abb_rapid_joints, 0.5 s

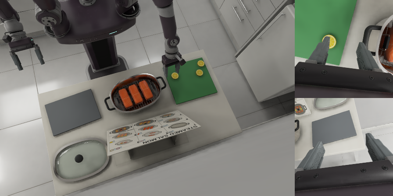R joints 100 -1 40 138 78 54 7, 210 -359 221, 80 0 -60, -4 -100 -5, 94. L joints 26 -5 79 80 59 11 100, 418 321 98, 39 1 -92, 5 -100 1, 62. Torso joints 799. Base. Camera 818 -42 1128, -28 16 -95, 35 94 6
T_ROB_R: MoveAbsJ [99.6,-1.4,40.1,138.3,78.4,53.9,6.9], vmax, fine, tool0;
T_ROB_R: g_MoveTo 94.0;
T_ROB_L: MoveAbsJ [25.6,-4.6,78.6,79.5,59.3,10.6,100.0], vmax, fine, tool0;
T_ROB_L: g_MoveTo 61.7;
Set_torso [799.4];
Set_base [0.0,0.0,0.0];

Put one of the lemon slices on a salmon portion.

T_ROB_R: MoveAbsJ [99.6,-1.4,40.1,138.3,78.5,53.9,6.9], vmax, fine, tool0;
T_ROB_L: MoveAbsJ [33.3,3.2,85.9,66.3,67.6,12.4,83.7], vmax, fine, tool0;
